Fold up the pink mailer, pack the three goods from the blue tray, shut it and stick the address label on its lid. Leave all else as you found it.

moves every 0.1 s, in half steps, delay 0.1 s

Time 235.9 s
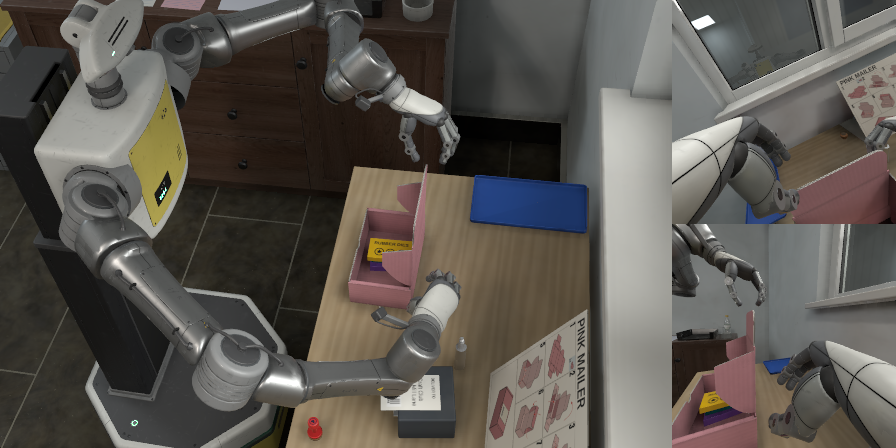C549 R526849500482576563569465563041t514522634i525579635m507580635r488580631e442792427 L531806550512598482403515519041t514478634i524421635m507420635r489420631e486779651

R514508515480472482500 L475508397530496487500
R514508517482472482500 L483508432519498492500
R513508520482472482500
R512510524480472482500 L497498503
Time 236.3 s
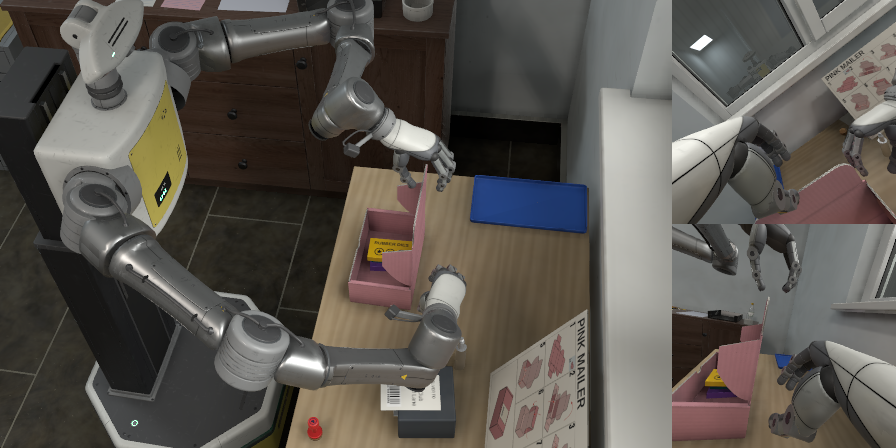C549 R529852502481586548550466580041t514522634i525579635m507580635r488580631e450790436 L528807536518598497404518520041t514478634i524421635m507420635r489420631e492777632

R510512528480472482500
R511516530482472482500
R510522537482472484500
R506534556485478487500
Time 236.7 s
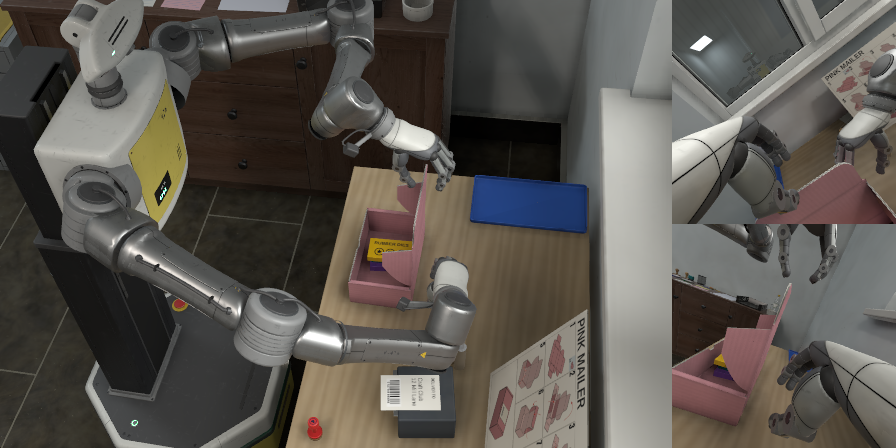C549 R532856507484593532528473592041t514522634i525579635m507580635r488580631e457790446 L528807536518598496404518521041t514478634i524421635m507420635r489420631e492777632

R501546578490486490500
R493552590
R491550586
R492530555 L498498500
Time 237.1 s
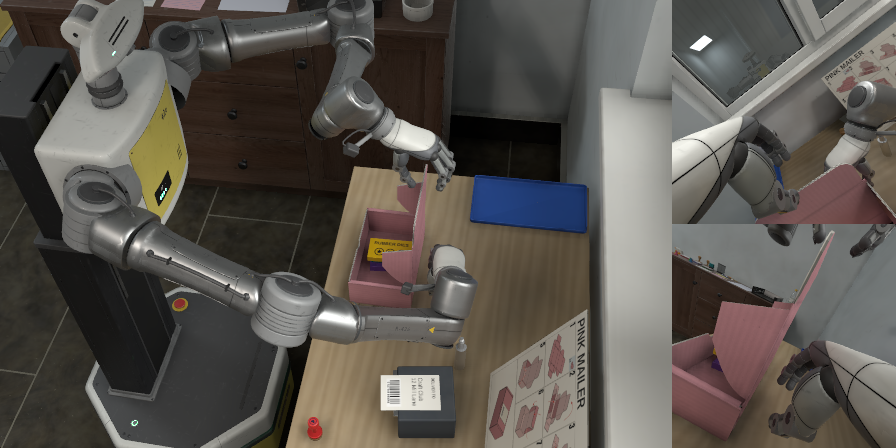C549 R532866524486595527521476595041t514522634i525579635m507580635r488580631e462795457 L528807537518598496404518521041t514478634i524421635m507420635r489420631e492777632

R497510521
hold
hold
hold
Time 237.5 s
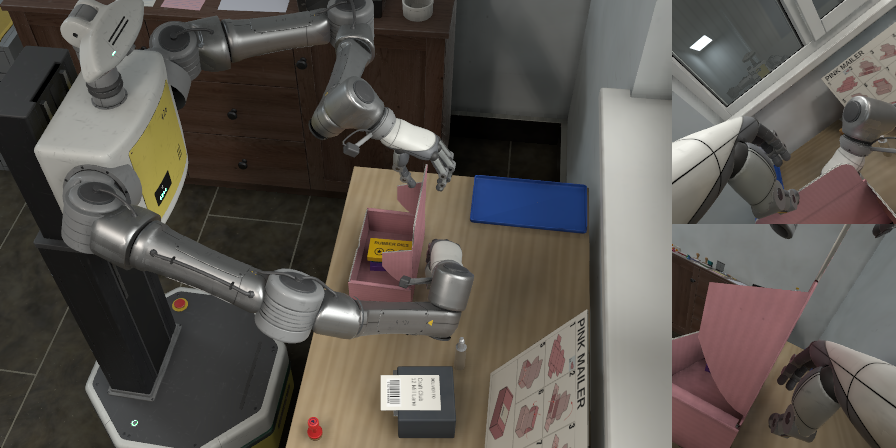C549 R532868527486595527522476595041t514522634i525579635m507580635r488580631e462796458 L528807536518598496404518521041t514478634i524421635m507420635r489420631e492777632

hold
hold
L498498502
hold
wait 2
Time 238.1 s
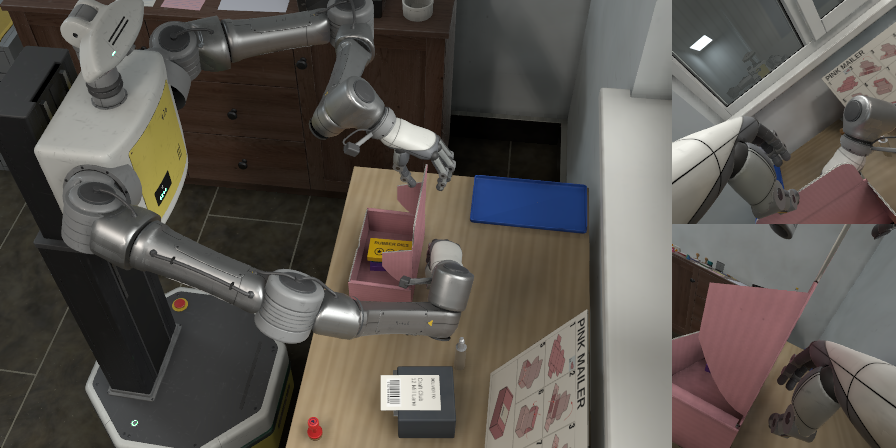C549 R532868527486595527522476595041t514522634i525579635m507580635r488580631e462796458 L528807537518598496404518521041t514478634i524421635m507420635r489420631e492777633

R491496504 L498526502500500498500
R485496507 L499554504499500494500e497536505
R483498508 L499570504497500488500e494550510
R485498507 L499566504496500480500e492554510
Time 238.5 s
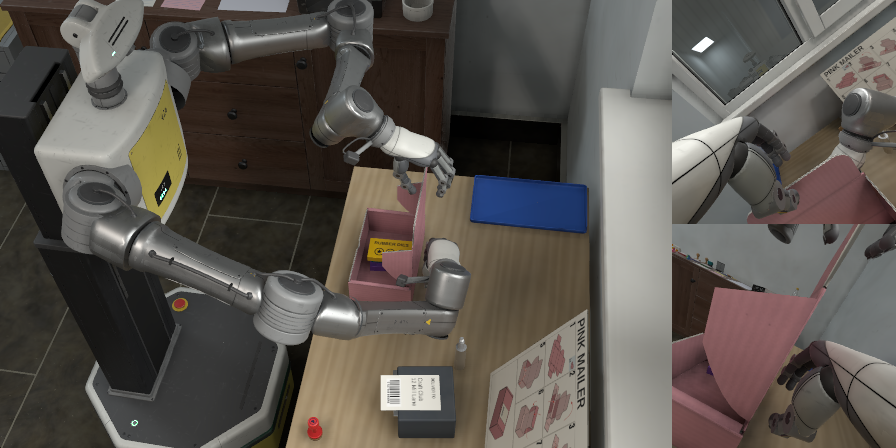C549 R530868528486595527522476595041t514522634i525579635m507580635r488580631e461796457 L528816537522597495405522520041t514478634i524421635m507420635r489420631e492783634

R489498505 L497556503494500473500e490558510
L494542501493500467500e489558507
L494524501492500463500e490546502
L492510502491500461500
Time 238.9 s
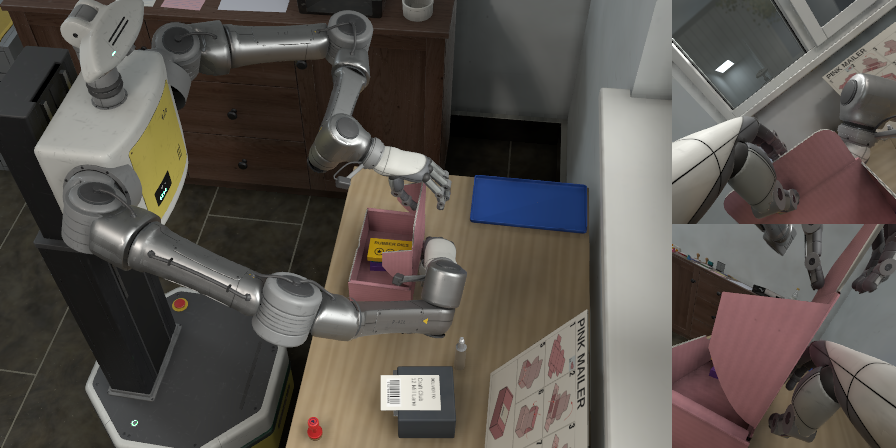C549 R529868528486595527522476595041t514522634i525579635m507580635r488580631e461795456 L529825538543590491412544519041t514478634i524421635m507420635r489420631e490794636

L492500502491500461500
L490500502492500463500
L492498502492500463500
L492496502491498461500e495526495
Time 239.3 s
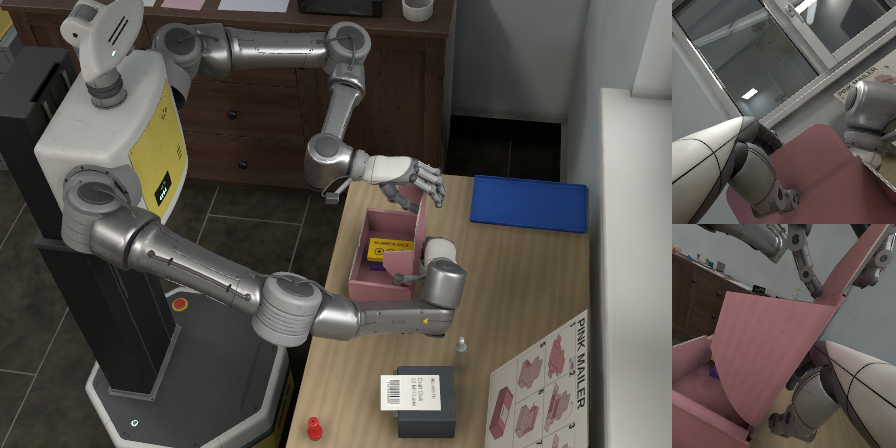C549 R529868528486595527522476595041t514522634i525579635m507580635r488580631e461795456 L528825538563577486425564516041t514478634i524421635m507420635r489420631e488799636

L494498501493498461500
L494498501494500462500
L494502501492500463500
L494504501492500463500
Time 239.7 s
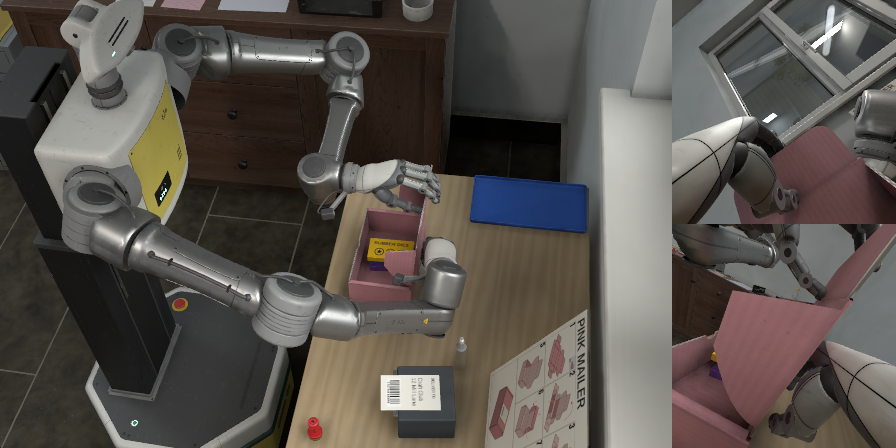C549 R529868528486595527522476595041t514522634i525579635m507580635r488580631e461796456 L528823538583553482448585511041t514478634i524421635m507420635r489420631e486807635

L494506501492500463500e495522487
L494506501492500465500
L494506501492500465500
L496506501495500468500
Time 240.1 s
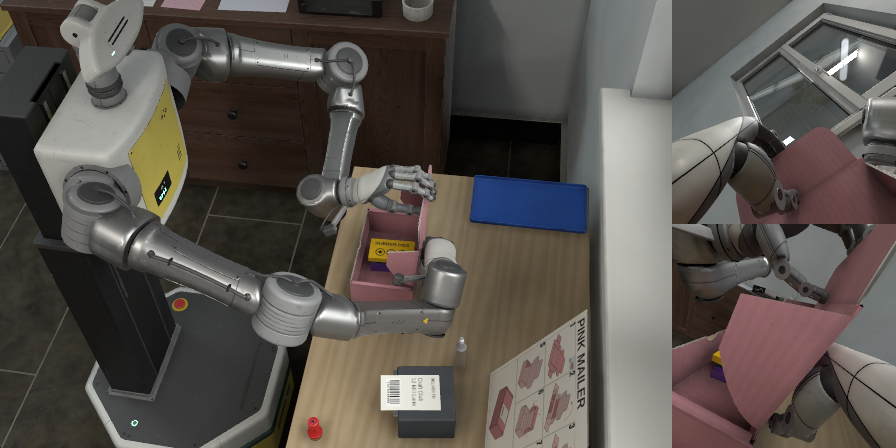C549 R529868528486595527522476595041t514522634i525579635m507580635r488580631e461796456 L527824538594529480471596506042t514478634i525420635m507420635r489420631e485812633

L498500500500500490500
L498490500503500516500t500496500i500504500m500502500e505486505
L494480501505498530500t500491499i500506499m499503499e507478511
Ri501500500 L488472503507500529500t501490498i500506499r500501500e506474509
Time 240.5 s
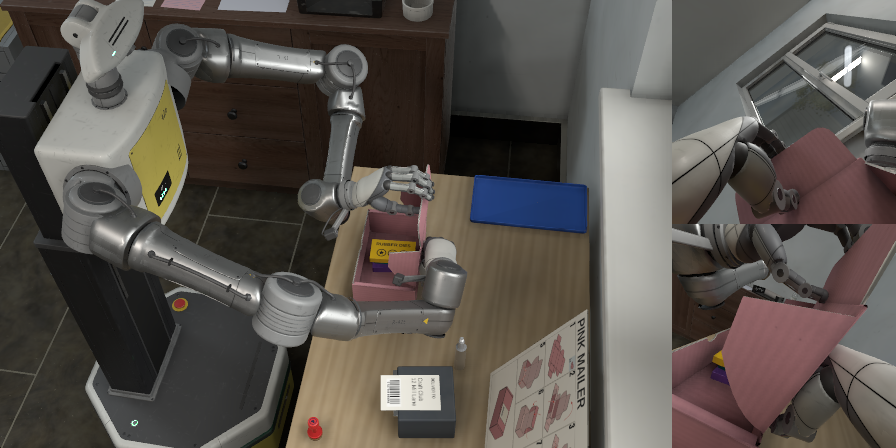C549 R529868528486595527522476595041t514522634i524579635m507580635r488580631e461796456 L527823538592534481466594507038t514477634i525422635m507422635r489420631e486810633

L482460504504500518500t500492498i500505499m500503499e507474511
L479448505t499499500i500501500m500499500e507476505
L482440502499500496500t498508502i500496501m500497501e508476498
L488440501497500488500m500497501e508478498
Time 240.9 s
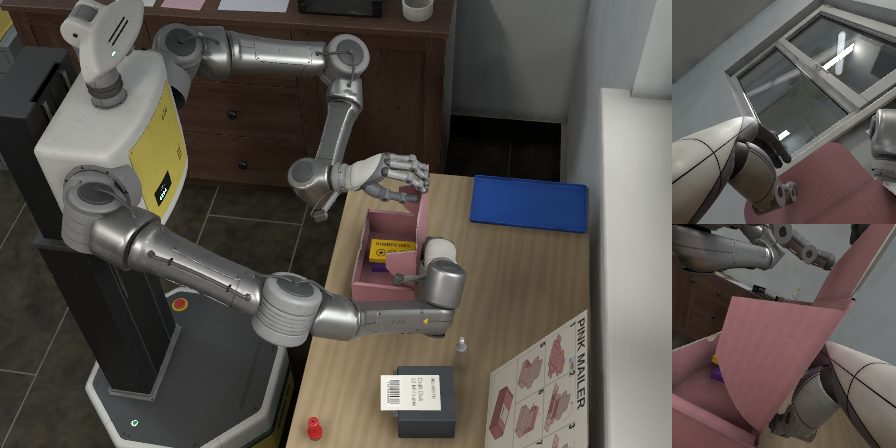C549 R529868528486595527522476595041t514522634i525579635m507580635r488580631e461796456 L523814539589541481460591508032t515472633i525424635m506422635r489421631e487805635

L504450499496500482500e507478496
L521460495496500482500
L537478492497500488500
L541492491
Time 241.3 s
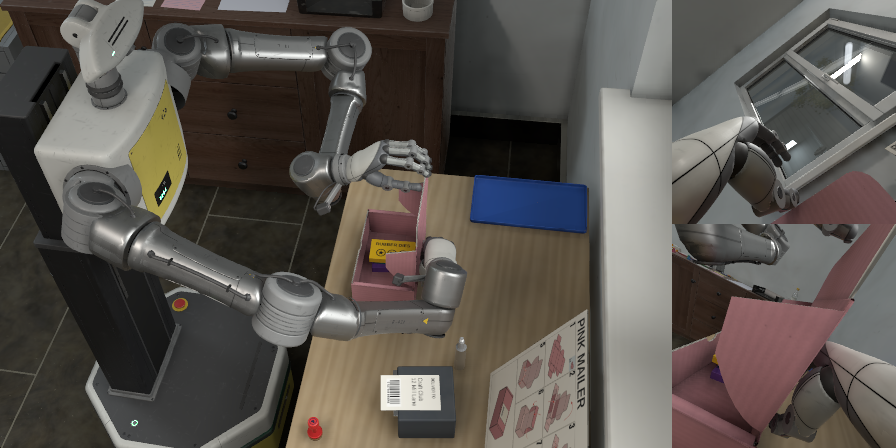C549 R529868528486595527522476595041t514522634i525579635m507580635r488580631e461796456 L527805538593531480469595506039t514477634i525421636m506421635r489421631e488801634

Ri500501500 L527500494
hold
hold
hold
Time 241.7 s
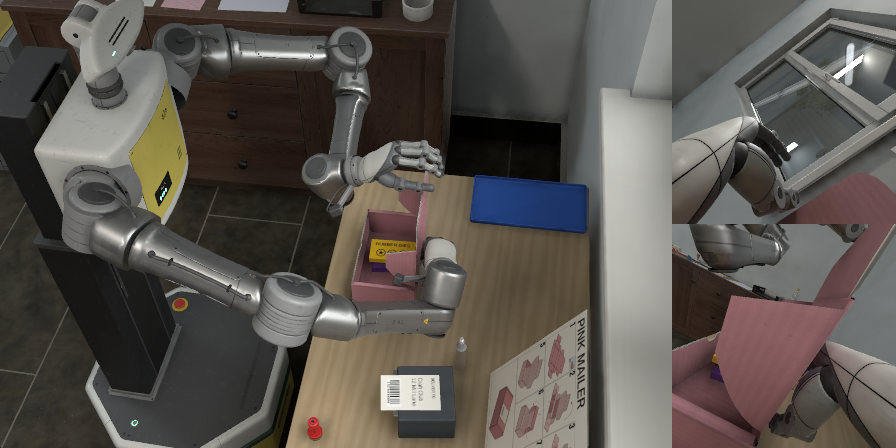C549 R529868528486595527522476595041t514522634i525579635m507580635r488580631e461795456 L531805537593531480470595506040t514477634i525421636m506421635r489421631e488801634

L504506499499498496500
L509514496498496492500
Ri499500500 L502514498
L490508500501498496500e501504494
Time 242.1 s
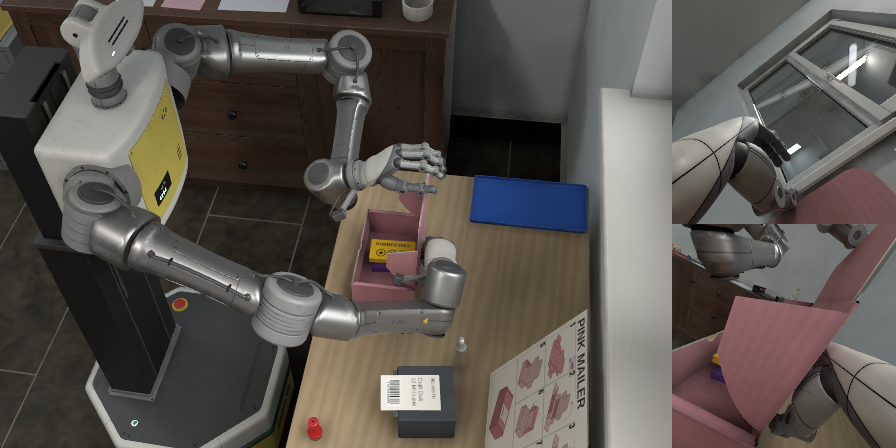C549 R529868528486595527522476595041t514522634i525579635m507580635r488580631e461795456 L532807537594527482473596505036t515473634i525421636m506421635r489421631e488803633

L482508502t499505500e499506496
L478508503500500498500t499508500e498510498
Ri501500500 L472514504t498510500e496514499
L466520505t498512501e494520499
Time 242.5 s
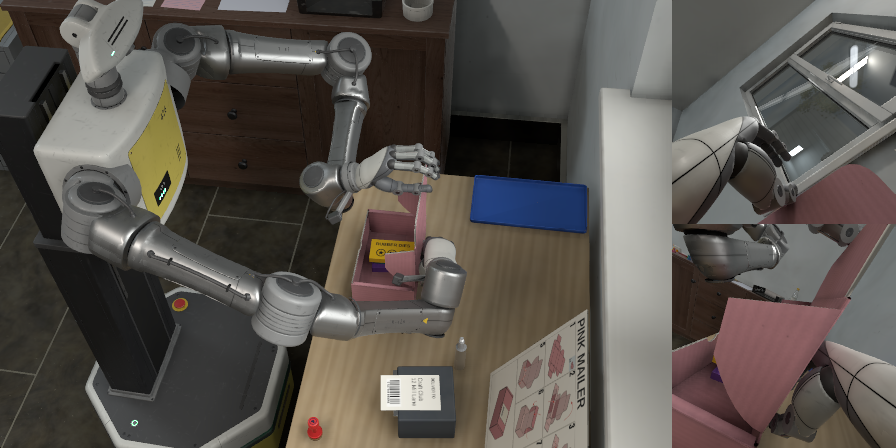C549 R529868528486595527522476595041t514522634i524579635m507580635r488580631e461796456 L529808538595526482475597505032t515470633i525421636m506421635r489421631e488803632

L462524504t497515502e493524497
L462528504t497520502e486540501
L466534504t496524503e478554503
L470540503500500498500t495528503e472564504
